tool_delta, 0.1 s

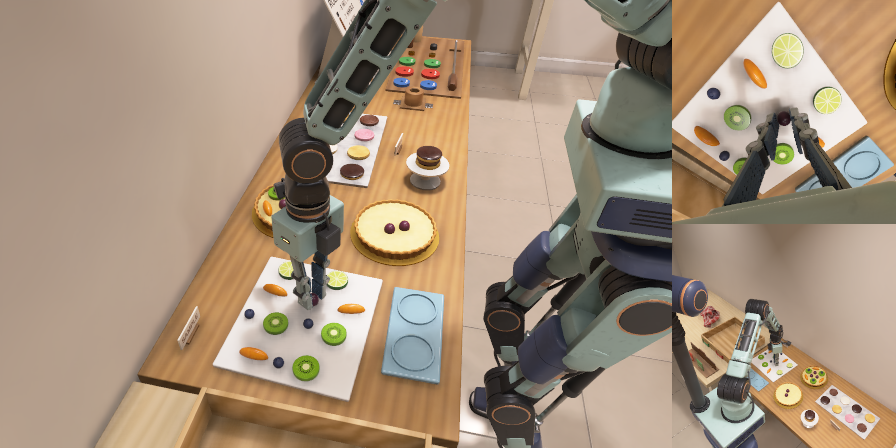R -36 635 559, 1 100 0, 67 -1 74, 20. Base. Camera 678, 0 65 76, 100 -1 0

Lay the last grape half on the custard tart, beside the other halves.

R501515475500500505499 B500500500
